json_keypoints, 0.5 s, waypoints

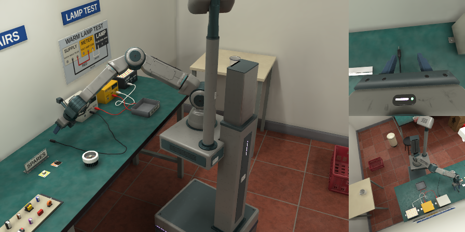R 602 489 74, 63 16 -76, 23 -97 -1, 56. Base. Camera -769 1280 1008, 53 -68 -51, -79 -61 -1
{"arm": {"points": [527.5, 469.8, 165.8, 593.6, 525.9, 74.5, 611.4, 451.9, 73.7]}, "base": [0.0, 0.0, 0.000]}

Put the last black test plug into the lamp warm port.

{"arm": {"points": [524.8, 498.2, 161.0, 591.0, 554.7, 70.1, 609.0, 480.6, 69.1]}}
